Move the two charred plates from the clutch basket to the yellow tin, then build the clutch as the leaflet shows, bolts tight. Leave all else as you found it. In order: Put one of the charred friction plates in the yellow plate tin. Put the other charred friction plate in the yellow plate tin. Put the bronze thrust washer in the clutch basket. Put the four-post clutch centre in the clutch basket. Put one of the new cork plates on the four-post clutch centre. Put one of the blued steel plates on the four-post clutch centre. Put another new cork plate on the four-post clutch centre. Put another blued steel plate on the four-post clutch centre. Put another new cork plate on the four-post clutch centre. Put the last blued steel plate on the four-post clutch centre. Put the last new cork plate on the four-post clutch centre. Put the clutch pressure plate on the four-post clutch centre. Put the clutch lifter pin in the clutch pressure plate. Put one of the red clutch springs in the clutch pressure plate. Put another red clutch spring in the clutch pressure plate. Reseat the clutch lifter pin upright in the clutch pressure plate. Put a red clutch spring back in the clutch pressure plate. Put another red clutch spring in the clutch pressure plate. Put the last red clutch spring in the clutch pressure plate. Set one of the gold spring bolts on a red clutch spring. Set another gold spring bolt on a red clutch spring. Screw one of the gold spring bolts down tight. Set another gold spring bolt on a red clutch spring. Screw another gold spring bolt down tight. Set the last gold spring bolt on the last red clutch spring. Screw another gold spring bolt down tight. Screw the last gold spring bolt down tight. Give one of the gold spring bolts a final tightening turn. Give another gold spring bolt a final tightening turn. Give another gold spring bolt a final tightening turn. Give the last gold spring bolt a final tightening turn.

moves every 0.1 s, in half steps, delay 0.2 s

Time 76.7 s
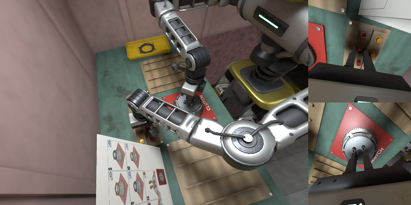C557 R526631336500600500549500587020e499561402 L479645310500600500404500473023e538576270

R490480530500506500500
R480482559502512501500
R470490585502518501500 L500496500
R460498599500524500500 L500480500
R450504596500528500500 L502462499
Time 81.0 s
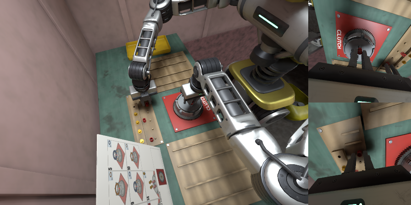C557 R476645342500600500596500527023e500570407 L527628331496599515404500473014e548572253

L500506500487500496500e479490523
L499512502477500494500
R499498502 L499514502479500494500
R499496502 L500512500487500496510
R502482501 L500506500494500498507
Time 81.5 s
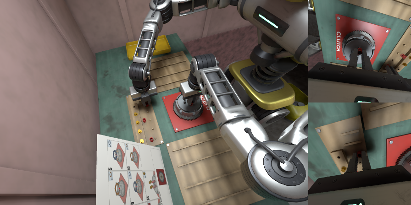C557 R476646342500600500596500527013e500570407 L527631331499600502404500473019e542571259

R504468507
R510458530498500499500 L500498500
R522456556496500499500 L501494498
R531460575496500499500 L498484491498498499500
R541464584495500496500e517472596 L491478481497494497500
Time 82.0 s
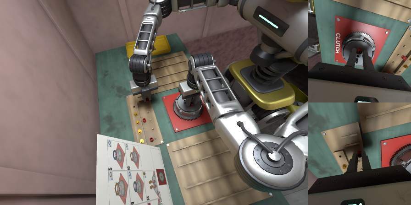C557 R479637349500600499596501527013e500565416 L527631331500600500404500473021e542571261

R550468582495500496500 L479484455496486493503
R559470579493500496500 L467492431491480489500
R570472561493500496500 L454502419487476488500
R579474538491500495500 L444510418485472487500
R584478503491500495500 L436516424485472487500
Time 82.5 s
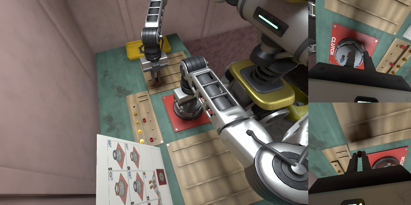C557 R496628370502600491596500527013e508559443 L518628315509599493410505457024e545567255

R584480465490500497500 L431520435482472489500
R576484436490500497500 L424524446482472489500
R567490423493500496500e464496434 L417526456482472491500
R555494420495500496500 L415526468482476491500
R545498421494500498500 L419526479483478493500
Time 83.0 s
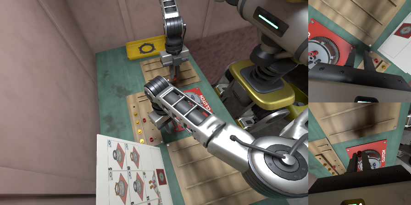C557 R515623359504599484596500527013e506559439 L500633300522596483424506435024e540568262

R534500431494500498500 L428524488485482496500
R526502445 L440522494487486496500
R518508464496500499500 L455520498490490497500
R507516483 L475520501494496500500
R501518496 L489516501
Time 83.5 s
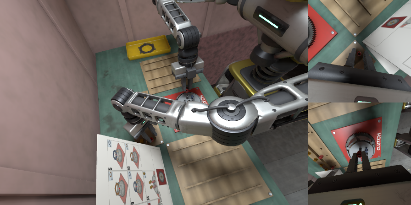C557 R524624343505598480596500527013e500561422 L483639296532591476436502423024e531572286

L498508501499500502500
hold
hold
hold
hold
